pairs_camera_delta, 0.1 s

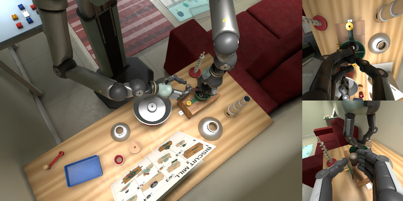R 156 -65 881, 92 -6 39, 22 90 -37, 23, tips 0 -21 145, 23 19 147, 0 19 147, -23 19 147. L 251 -57 879, -3 38 93, 40 85 -34, 19, tips 0 16 143, 23 -10 144, 0 -21 147, -23 -3 141. Base. Camera 977, 2 -38 -92

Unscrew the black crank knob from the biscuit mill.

R: position x=+0 y=+0 z=-1 grip=-1 thumb thumb_x=+0 thumb_y=-1 thumb_z=+0 index index_x=+0 index_y=+0 index_z=+0 middle middle_x=+0 middle_y=-1 middle_z=+0 ring ring_x=+0 ring_y=+0 ring_z=+0 | L: position x=+1 y=+0 z=-1 rotation rx=+0.8 ry=-10.6 rz=-25.8 grip=-15 thumb thumb_x=+0 thumb_y=-19 thumb_z=-8 index index_x=+0 index_y=+5 index_z=-2 middle middle_x=+0 middle_y=+22 middle_z=-8 ring ring_x=+0 ring_y=-2 ring_z=+2 | base forward=+0 left=+0 turn_left=+0.0
